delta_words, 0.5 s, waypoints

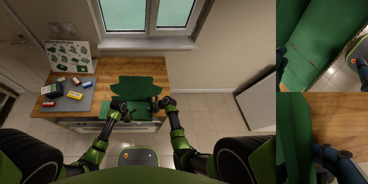R 133 931 361, 0 99 14, 100 0 -1, 4, tips 0 -32 144, 12 -11 141, -12 -11 141. L -72 854 294, 2 93 37, 47 32 -82, 126, tips 0 75 145, 12 -74 147, -12 -73 146. Base. Head 0 60. Camera 1772, 0 87 50, 100 0 0

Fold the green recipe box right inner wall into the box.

R down 1 away 2 ccw 1 close 4t500513497i500491494m500490493 L away 1 cw 1t500500500i500501500m500500500 B500500500 E500500
